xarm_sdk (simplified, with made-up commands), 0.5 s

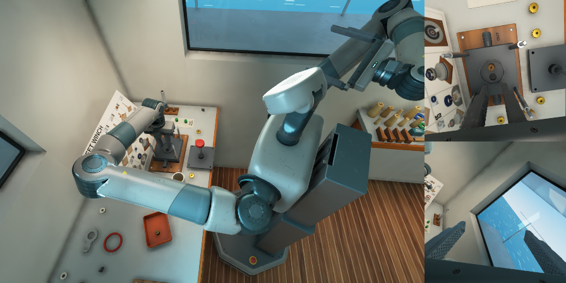R 56 -267 1406, 95 -30 -8, -17 -72 67, 128. L 549 37 935, -1 0 -100, -93 -36 0, 29. Base. Camera 86 430 1783, 26 -50 -82, -89 -45 0
right.set_servo_cartesian([55.6, -267.2, 1405.8, 96.6, -47.8, 67.8])
right.set_gripper_position(850)
left.set_servo_cartesian([548.5, 36.6, 934.6, 179.7, 0.4, -68.6])
left.set_gripper_position(193)
base.move(0.0, 0.0, 0.0)

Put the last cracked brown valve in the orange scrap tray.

right.set_servo_cartesian([55.6, -267.4, 1405.8, 96.6, -47.7, 67.9])
left.set_servo_cartesian([567.8, -2.2, 888.4, 180.0, -0.1, -68.7])
base.move(0.0, -0.1, 0.0)
